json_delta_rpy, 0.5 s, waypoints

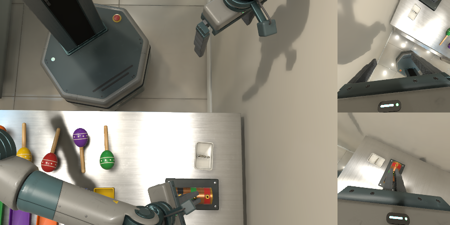R 825 -12 119, 16 47 -87, 95 -33 0, 7. L 544 259 280, 0 0 -100, 0 -100 0, 128. Camera 717 -18 963, -14 10 -99, 57 82 0

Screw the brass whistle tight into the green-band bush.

{"right": {"position": {"x": -1.2, "y": 0.2, "z": -0.3}, "rotation": {"roll": 0.1, "pitch": 0.5, "yaw": -25.8}, "grip": 0.00}, "left": {"position": {"x": 0.6, "y": 0.1, "z": -0.3}, "rotation": {"roll": 0.1, "pitch": 0.0, "yaw": 0.0}}}
